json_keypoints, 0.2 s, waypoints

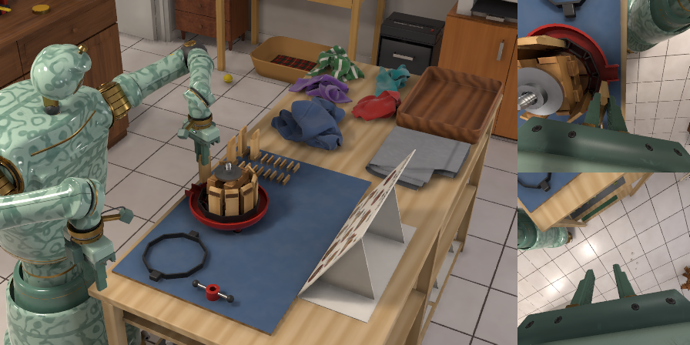R 536 -370 293, 0 1 -100, 95 -30 0, 34. L 387 292 153, 1 1 -100, -95 30 0, 13. Base. Camera 1311 -1154 1297, -37 73 -57, 89 46 1
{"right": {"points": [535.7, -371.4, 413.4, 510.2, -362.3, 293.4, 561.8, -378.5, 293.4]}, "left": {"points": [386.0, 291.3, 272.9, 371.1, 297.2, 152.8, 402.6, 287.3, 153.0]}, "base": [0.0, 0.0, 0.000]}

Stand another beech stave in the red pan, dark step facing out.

{"right": {"points": [535.8, -371.6, 413.2, 510.4, -362.5, 293.2, 561.9, -378.6, 293.2]}, "left": {"points": [391.1, 289.4, 271.4, 382.3, 293.3, 151.4, 401.7, 287.2, 151.4]}, "base": [0.0, -0.1, 0.000]}
